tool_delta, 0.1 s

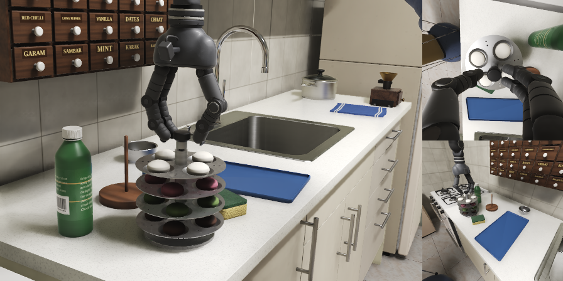R -41 200 829, 0 100 0, -91 0 42, 38, tips 0 -31 177, 15 29 178, -15 30 178. Camera 1307, 1 25 97, 100 -4 0

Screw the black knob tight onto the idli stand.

R500500500500500500493t500505500i500495500m500495500
